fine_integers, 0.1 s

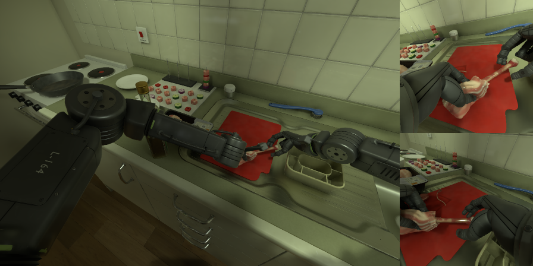R 506 -251 56, 5 55 -84, 100 -8 0, 34, tips 12 16 104, 20 62 105, 5 63 105, -8 34 55, -18 33 50. L 497 -152 38, 6 -47 -88, -99 -11 0, 11, tips 13 -19 104, 19 -45 106, 2 -41 105, -11 -39 102, -24 -40 92. Base. Head 1 44. Camera 136 -1 491, 72 1 -70, 2 -100 0
50641,-25081,5580,-19795,-18189,-5893,3351,1220,1632,10419,2007,6226,10544,518,6259,10506,-841,3367,5506,-1798,3267,4978,49651,-15176,3808,20636,-18500,5193,1073,1281,-1935,10448,1910,-4482,10634,161,-4055,10528,-1120,-3916,10226,-2387,-4001,9193,0,0,0,163,7681

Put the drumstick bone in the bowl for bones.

50570,-24839,4899,-19799,-18184,-5896,3341,1237,1729,10434,2004,6233,10541,522,6188,10544,-848,3338,5474,-1768,3266,4945,49646,-15178,3841,20637,-18498,5190,33,1615,-5140,9282,1535,-2415,9653,356,-3377,10164,-1000,-3593,10065,-2266,-3938,9165,1,6,-1,183,7681
